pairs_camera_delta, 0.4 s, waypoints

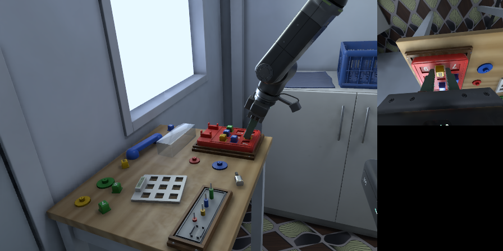R 193 22 867, -26 81 53, -42 39 -82, 25. Camera 430, -8 -92 -39

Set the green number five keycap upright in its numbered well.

position x=-22 y=-25 z=-22 rotation rx=-0.2 ry=-0.9 rz=-0.4 grip=+3
